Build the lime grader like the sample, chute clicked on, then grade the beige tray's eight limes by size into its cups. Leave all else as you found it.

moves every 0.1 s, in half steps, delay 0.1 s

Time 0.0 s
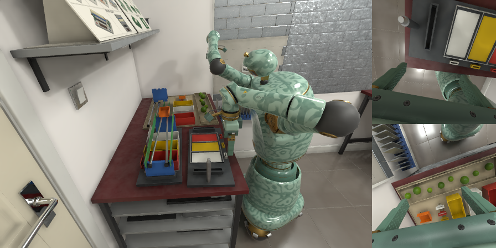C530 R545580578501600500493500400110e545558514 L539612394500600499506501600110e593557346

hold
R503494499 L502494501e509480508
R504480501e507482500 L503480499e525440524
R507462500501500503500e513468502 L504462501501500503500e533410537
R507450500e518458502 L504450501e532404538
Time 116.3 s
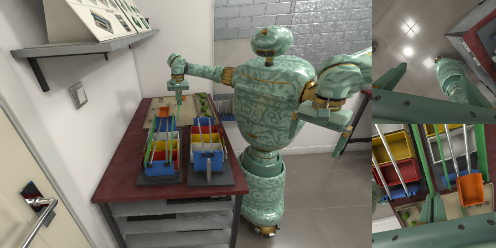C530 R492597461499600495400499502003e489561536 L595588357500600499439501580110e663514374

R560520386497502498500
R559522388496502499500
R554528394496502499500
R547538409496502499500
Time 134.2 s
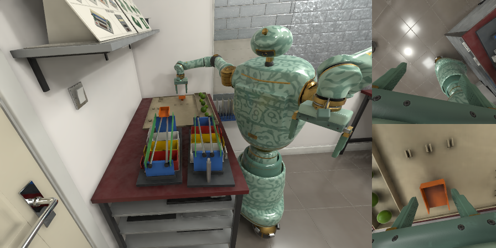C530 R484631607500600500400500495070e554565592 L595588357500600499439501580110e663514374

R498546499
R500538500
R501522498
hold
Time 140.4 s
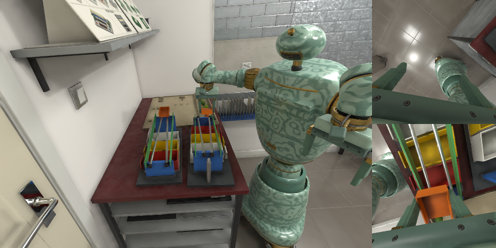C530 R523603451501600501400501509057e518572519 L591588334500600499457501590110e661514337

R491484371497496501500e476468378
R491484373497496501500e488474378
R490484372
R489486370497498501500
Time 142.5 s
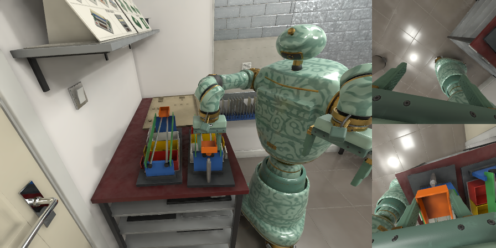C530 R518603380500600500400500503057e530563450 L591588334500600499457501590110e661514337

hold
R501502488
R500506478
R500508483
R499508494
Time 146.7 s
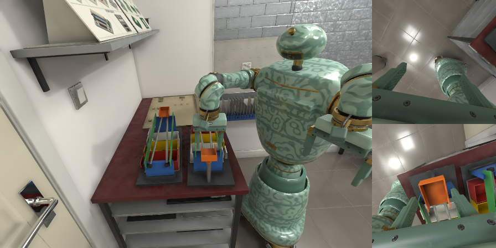C530 R519599383501600500401501511065e526560456 L591588334500600499457501590110e661514337

R510512620503538492500e442538615
R510518628503542492500e453530623
R511518626504542491500
R513516627504540491500
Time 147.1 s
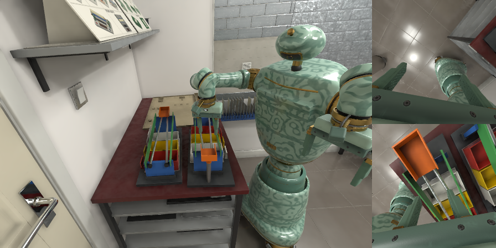C530 R521601412507600500410506543054e516567482 L591588334500600499457501590110e661514337

R513518627506540492500
R511518626507542490500
R511518626507542490500
R513518627508540491500e523532617
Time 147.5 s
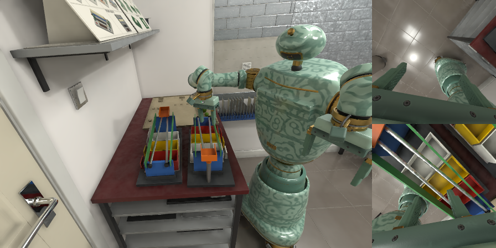C530 R523605440513599500428509569054e516574508 L591588334500600500457500590110e661514337

R513516627508540491500
R511516626508540491500
R511518626510540492500
R511518626510540492500
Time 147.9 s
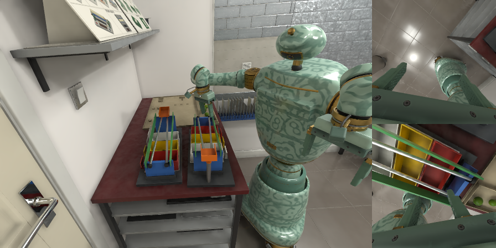C530 R525608464518598500449509586054e526579535 L591588334500600500457500590110e661514337

R512518629510540492500
R513518627510540492500
R513526620509538494500
R514542611509536494500
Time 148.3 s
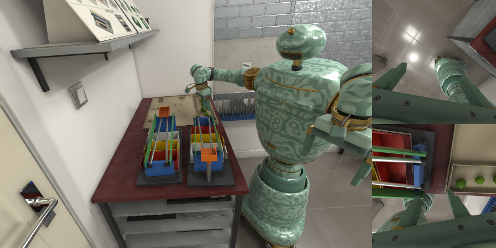C530 R528613495523597500481505598054e547574558 L591588334500600499457501590110e661514337

R517558589509528494500
R516572562507518497500
R515572534506510499500
R513562516503506499500
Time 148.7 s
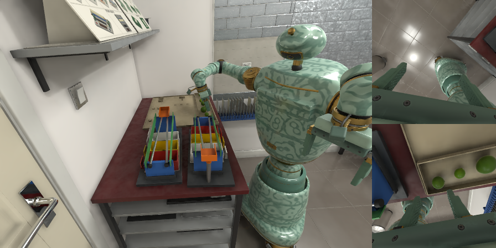C530 R531626508526596501496500600054e560568566 L591588334500600499457501590110e661514337

R508540506
R503516502
hold
hold
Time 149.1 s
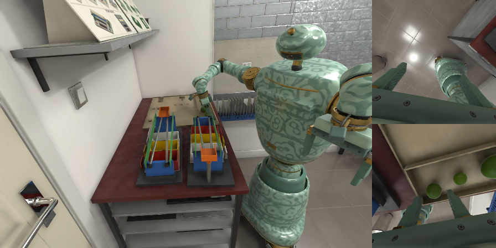C530 R532634510527596501498500600054e561567566 L591588334500600499457501590110e661514337

hold
hold
R501498498
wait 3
R507520500
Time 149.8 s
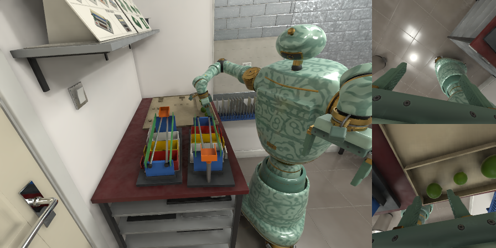C530 R533633510526596501498500600054e561568566 L591588334500600499457501590110e661514337

R512540501
R512546501
R509538501
R506522502
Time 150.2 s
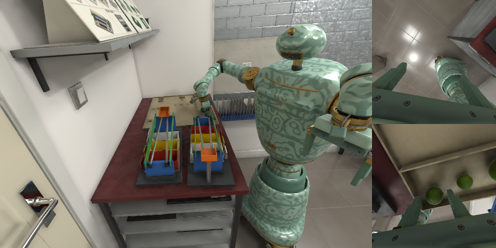C530 R535642510527596501498500600054e560568566 L591588334500600499457501590110e661514337

hold
hold
R500498500500500500481
hold
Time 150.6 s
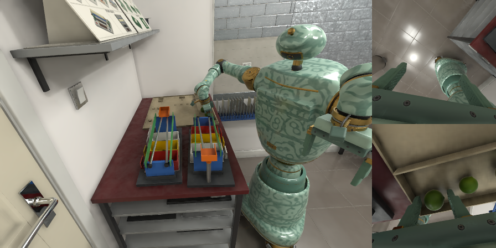C530 R535643510527596501498500600053e560569566 L591588334500600499457501590110e661514337

hold
hold
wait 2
R502472501500500500497
R501440498
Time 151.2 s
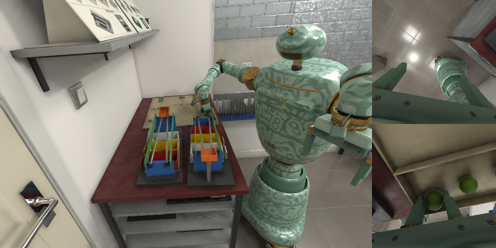C530 R535643510527596501498500600037e561568566 L591588334500600499457501590110e661514337

R500412490
R498392477499500502500
R495394453498500503500
R492406427498500503500
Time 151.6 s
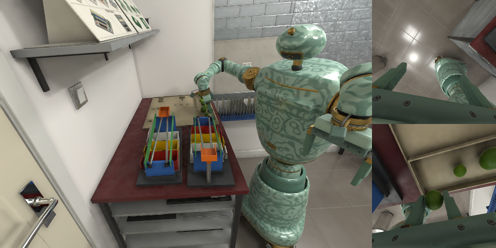C530 R534622506525597500498500600036e559567566 L591588334500600499457501590110e661514337

R488428403497502505500
R485452386497502505500e385554420
R484468378494502506500
R484476373496502507500
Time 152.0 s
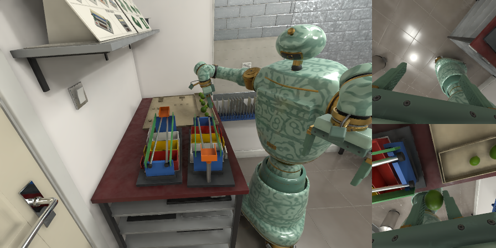C530 R531608484521598498499503600036e536578549 L591588334500600499457501590110e661514337

R486482375496502507500
R486482375493502507500
R484482373493504507500
R484482373494504508500e456486383
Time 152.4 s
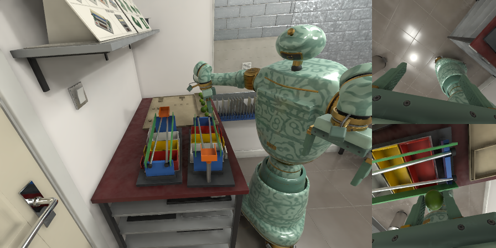C530 R527604453515599493501507600036e520580522 L591588334500600499457501590110e661514337

R484482373494502508500e468478387
R484482373492502509500
R484482373492502509500
R483482375494502508500
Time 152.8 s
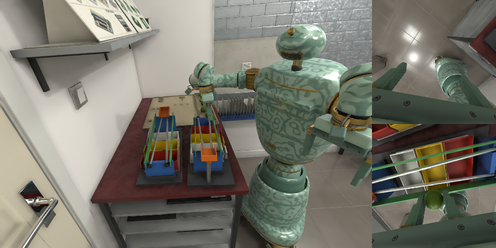C530 R524600429510599490502510599036e514575497 L591588334500600499457501590110e661514337

R482482372494502508500
R484482373492502509500
R485484376492502509500
R485494383492502509500
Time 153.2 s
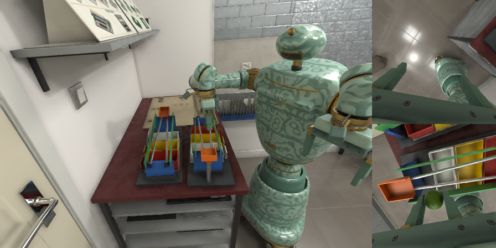C530 R521596401504599486502514599036e518568473 L591588334500600499457501590110e661514337

R487524412493502507500
R490552443
R495562472498502503500
R498554492
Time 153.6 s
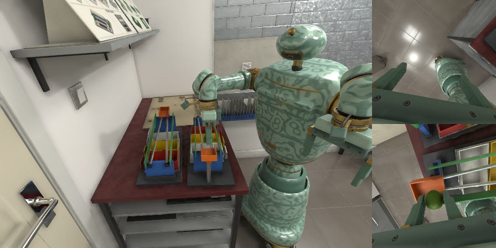C530 R518605384500599484503516599036e522573462 L591588334500600499457501590110e661514337

R500532500
hold
hold
hold
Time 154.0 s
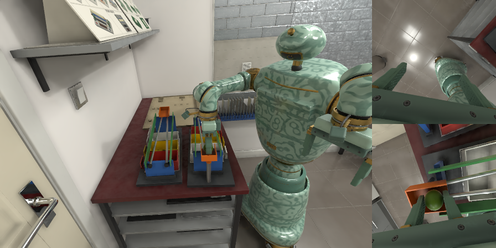C530 R518609384500599483504517599036e521576463 L591588334500600499457501590110e661514337

R502498508500500500540
R500498517500500500540
R501500527500500500540
R501500537500500500517
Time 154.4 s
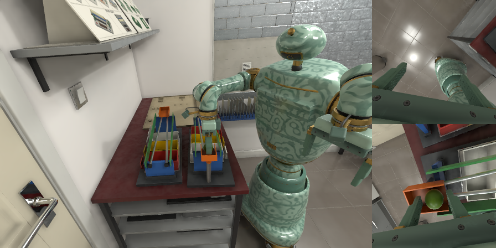C530 R518609387500599483504517599076e520576466 L591588334500600499457501590110e661514337

R503498543
R503498546
R501496544
R503488543
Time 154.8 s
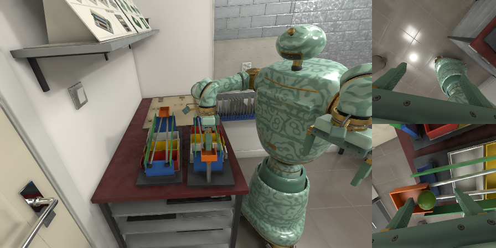C530 R518609396500599483504517598083e517577475 L591588334500600499457501590110e661514337

R504466548
R504452558500500500460
R517466572504500508460
R533488583509500516460
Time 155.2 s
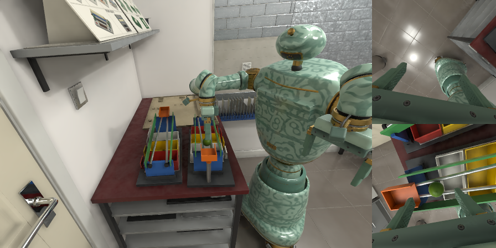C530 R519601408498599483503517598066e515573486 L591588334500600499457501590110e661514337

R542500588509500518460
R541502590509500518460
R533500576510500514500e502470550
R525500553508500510500e504470534
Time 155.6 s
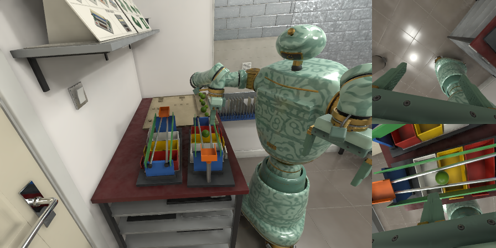C530 R527601427484598489502511599000e515569499 L591588334500600499457501590110e661514337

R513500528
hold
hold
hold
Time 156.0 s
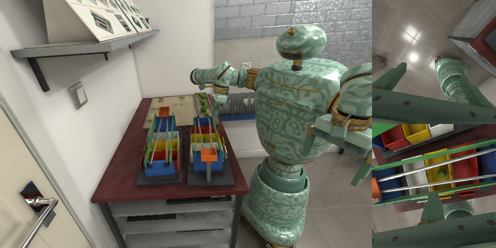C530 R530601432481598491501509600000e515567501 L591588334500600499457501590110e661514337

hold
hold
R494512506501500488500
R484526513501500474500
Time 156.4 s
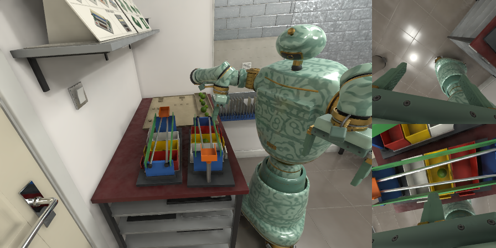C530 R529603432488599492502508600000e515568502 L591588334500600499457501590110e661514337

R472540520500500457500
R466548525500500447500
R465548527498502446500
R470546523499502451500
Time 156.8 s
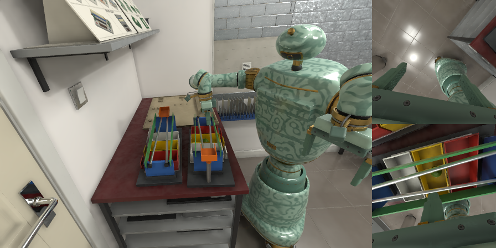C530 R521613438527596491506507600000e516579511 L591588334500600499457501590110e661514337

R491550510500500471500
R513554499
R522556496
R522558496
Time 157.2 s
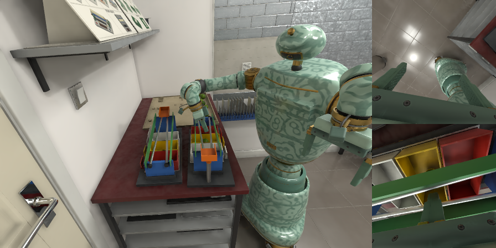C530 R523624438534594492506507600000e518587512 L591588334500600499457501590110e661514337

R522558496
R521554495
R514532497
R503510499
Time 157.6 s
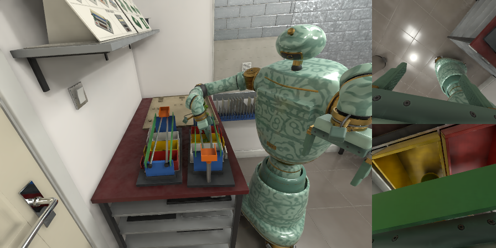C530 R527635437534594492506507600000e519594512 L591588334500600499457501590110e661514337

R490502500499500512500
R481506499499500523500
R478508500501500527500
R477508502501500527500
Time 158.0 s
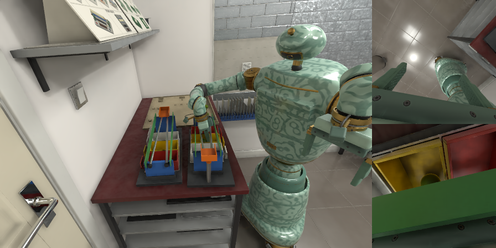C530 R523637437518598492505507600000e519592513 L591588334500600499457501590110e661514337

R477504502500500532500
R477500502501500534500
R477498502501500527500
R480498501501500520500
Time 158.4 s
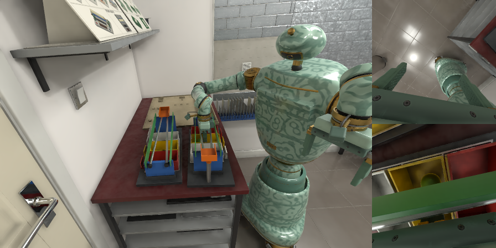C530 R518637437498600492503508600000e519590513 L591588334500600499457501590110e661514337

R487494501
R498484503499500504500
R504458505
R506434506
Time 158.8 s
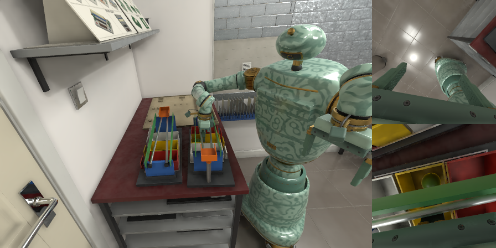C530 R517632438493599492503508600000e518587514 L591588334500600499457501590110e661514337

R507424504
R508422506
R507422507
R511424502
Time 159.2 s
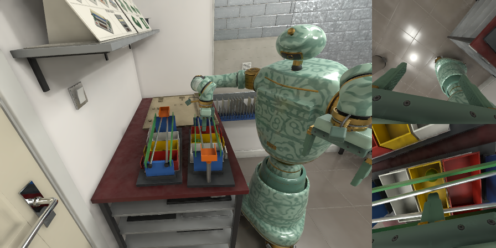C530 R518615439493599492503508600000e517577514 L591588334500600499457501590110e661514337

R533434484500500507500
R554446466502500516500
R552458465502500516500
R540470474499500512500
